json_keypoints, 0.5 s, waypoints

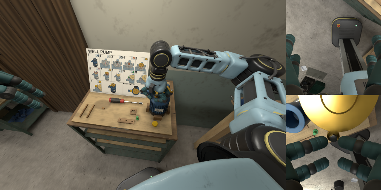R 386 -211 1008, 0 0 -100, -83 -56 0, 12, tips 19 -14 109, 19 14 109, -19 14 109, -19 -14 109. L 362 196 1205, 0 0 -100, 0 -100 0, 112, tips 19 66 131, 19 -66 131, -19 -66 131, -19 66 131. Base. Head -24 49. Camera 124 -32 1390, 60 -27 -75, -41 -91 0
{"right": {"points": [385.3, -210.5, 1127.7, 398.7, -201.9, 1007.7, 372.5, -219.9, 1007.7], "thumb": [18.6, -14.3, 109.2], "index": [18.6, 13.7, 109.0], "middle": [-18.6, 13.8, 108.9], "ring": [-18.6, -14.2, 109.1]}, "left": {"points": [362.1, 196.1, 1325.4, 362.0, 130.1, 1205.5, 361.7, 261.8, 1205.4], "thumb": [18.6, 66.1, 131.0], "index": [18.6, -66.1, 131.0], "middle": [-18.6, -66.1, 131.0], "ring": [-18.6, 66.2, 131.0]}, "base": [0.0, 0.0, 0.000], "head": [-0.421, 0.850]}

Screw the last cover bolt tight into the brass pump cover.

{"right": {"points": [384.7, -211.1, 1127.8, 393.0, -205.3, 1007.8, 376.7, -217.6, 1007.8], "thumb": [18.6, -8.2, 109.2], "index": [18.6, 8.7, 109.0], "middle": [-18.6, 8.8, 108.9], "ring": [-18.6, -9.3, 109.1]}, "left": {"points": [362.1, 196.1, 1325.4, 362.0, 130.1, 1205.5, 361.7, 261.8, 1205.3]}, "base": [0.1, 0.0, 0.000]}
